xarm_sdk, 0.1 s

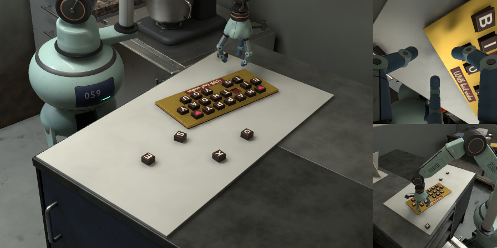R 317 427 998, -2 2 -100, 59 -81 -3, 58, tips 0 -37 147, 32 18 146, -32 19 147. Base. Camera 1744 -714 1962, -69 46 -56, 54 84 3
arm.set_servo_cartesian([316.6, 427.2, 998.2, -178.5, 0.5, 35.9])
arm.set_gripper_position(345)
arm.move_thumb(0.0, -37.0, 146.8)
arm.move_index(31.7, 18.5, 146.3)
arm.move_middle(-31.8, 18.7, 146.8)
base.move(0.0, 0.0, 0.0)

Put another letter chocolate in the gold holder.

arm.set_servo_cartesian([257.6, 445.5, 996.2, -179.2, 0.6, 36.2])
arm.set_gripper_position(346)
arm.move_thumb(0.0, -37.1, 146.8)
arm.move_index(31.8, 18.6, 146.2)
arm.move_middle(-31.8, 18.8, 146.7)
base.move(0.0, -0.1, 0.0)
